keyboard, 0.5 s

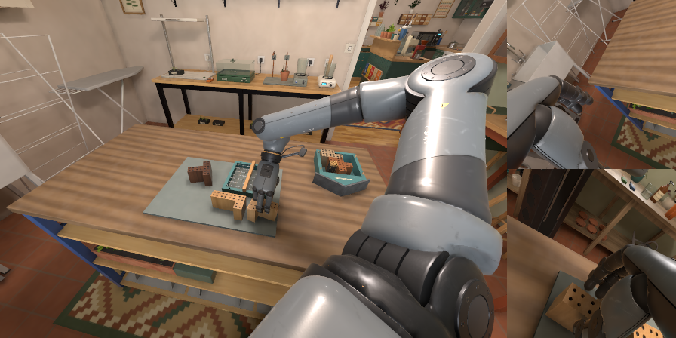R 53 463 385, 2 100 -1, -38 -1 -93, 39, tips 17 19 124, 26 75 124, 6 75 124, -13 40 66. L -520 233 99, -1 100 0, 67 0 -74, 96, tips 17 13 122, 29 -106 123, 6 -107 125, -18 -107 121. Base. Head -42 40. Camera 539, 1 64 77, 100 -1 0

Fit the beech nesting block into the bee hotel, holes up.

R> d1 f3 x31 thumb 4 38 -15 index -1 -19 -5 middle 0 -18 -6 ring 0 0 -4
